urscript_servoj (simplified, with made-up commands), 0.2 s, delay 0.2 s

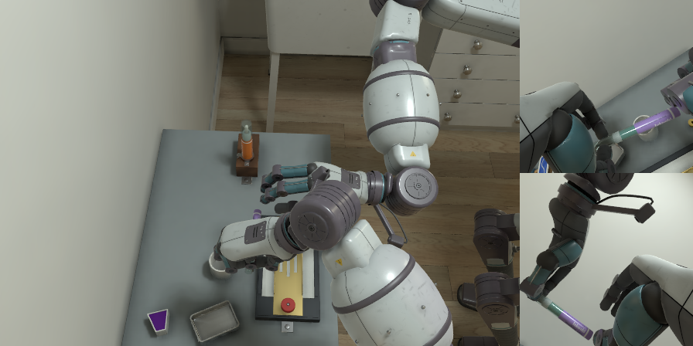R joints 140 1 -106 108 4 -96 109, 744 292 186, 85 14 -51, 51 8 86, 31, tips 21 32 153, 30 83 154, 6 84 154. L joints 100 63 -38 107 60 -92 39, 769 419 151, 0 0 -100, -99 -16 0, 1, tips 24 -42 133, 27 -71 134, 9 -55 79. Torso joints 281. Base. Camera 661 850 1054, 12 -57 -81, -98 -20 0
right: servoj([2.4354, 0.0150, -1.8543, 1.8843, 0.0701, -1.6806, 1.9024])
right: rq_move(188)
right: set_thumb([0.021, 0.032, 0.153])
right: set_index([0.030, 0.083, 0.154])
right: set_middle([0.006, 0.084, 0.154])
left: servoj([1.7369, 1.0947, -0.6683, 1.8640, 1.0409, -1.6093, 0.6848])
left: rq_move(253)
left: set_thumb([0.024, -0.042, 0.133])
left: set_index([0.027, -0.071, 0.134])
left: set_middle([0.009, -0.055, 0.079])
set_torso([0.281])
set_base([0.000, 0.000, 0.0000])

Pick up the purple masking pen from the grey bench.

right: servoj([2.4383, 0.0182, -1.8560, 1.8858, 0.0661, -1.6784, 1.9059])
right: set_thumb([0.022, 0.032, 0.154])
left: servoj([1.7392, 1.0943, -0.6673, 1.8638, 1.0415, -1.6107, 0.6848])
left: rq_move(255)
left: set_thumb([0.025, -0.050, 0.129])
left: set_index([0.028, -0.065, 0.131])
set_base([0.000, 0.000, -0.0001])
